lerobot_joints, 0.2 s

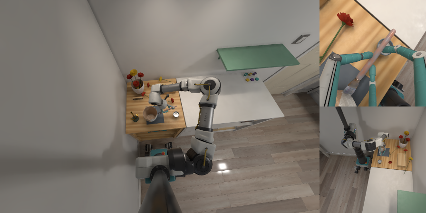R joints 115 20 -122 105 -86 87 67, 464 -130 940, 11 -45 -88, -98 -21 -2, 30, tips 0 -5 198, 25 15 199, -26 14 200. Torso joints 350. Base. Camera 71 -10 1853, 42 -3 -91, -8 -100 0
{"j1.pos": 115.4, "j2.pos": 19.7, "j3.pos": -122.4, "j4.pos": 105.2, "j5.pos": -86.3, "j6.pos": 87.3, "j7.pos": 66.7, "grip.pos": 17, "thumb_x.pos": 0.0, "thumb_y.pos": -5.4, "thumb_z.pos": 198.3, "index_x.pos": 25.1, "index_y.pos": 14.6, "index_z.pos": 199.4, "middle_x.pos": -25.8, "middle_y.pos": 14.1, "middle_z.pos": 200.1, "t1.pos": 350.0, "forward.pos": 0.0, "left.pos": 0.0, "turn_left.pos": 0.0}

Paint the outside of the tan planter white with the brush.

{"j1.pos": 111.9, "j2.pos": 20.4, "j3.pos": -122.8, "j4.pos": 105.1, "j5.pos": -88.9, "j6.pos": 83.5, "j7.pos": 67.9, "grip.pos": 16, "thumb_x.pos": 0.0, "thumb_y.pos": 12.3, "thumb_z.pos": 190.7, "index_x.pos": 23.2, "index_y.pos": 1.3, "index_z.pos": 197.2, "middle_x.pos": -24.6, "middle_y.pos": 0.8, "middle_z.pos": 198.1, "t1.pos": 350.0, "forward.pos": 0.1, "left.pos": -0.1, "turn_left.pos": 0.0}
